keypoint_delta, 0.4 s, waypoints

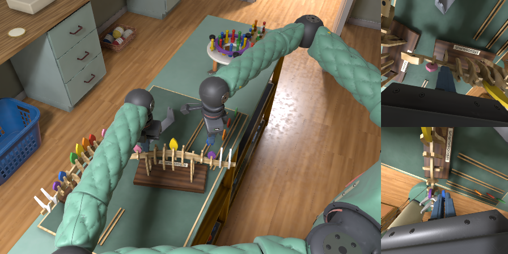R 68 858 741, 0 100 0, -18 0 98, 5. L -151 898 734, 0 100 1, 99 0 -14, 0. Camera 1069, 0 73 68, 100 0 0

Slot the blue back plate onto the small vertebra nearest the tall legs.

R477468472493500504505500495 L500500500
